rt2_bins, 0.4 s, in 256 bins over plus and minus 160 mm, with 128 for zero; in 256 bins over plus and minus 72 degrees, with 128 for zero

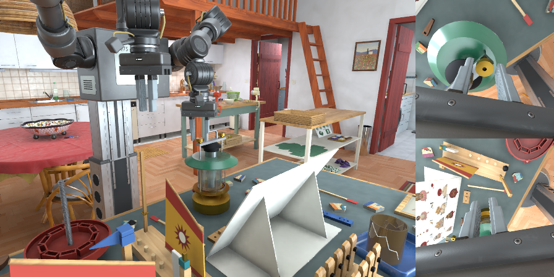R 571 -276 416, 0 0 -100, -93 -36 0, 15. L 509 -21 283, 0 0 -100, -87 -49 0, 35. Base. Camera 1078 -663 490, -62 75 -24, 77 64 0

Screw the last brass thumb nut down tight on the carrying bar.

0 128 128 128 128 128 128 219 116 128 172 128 128 134 81 128 128 128
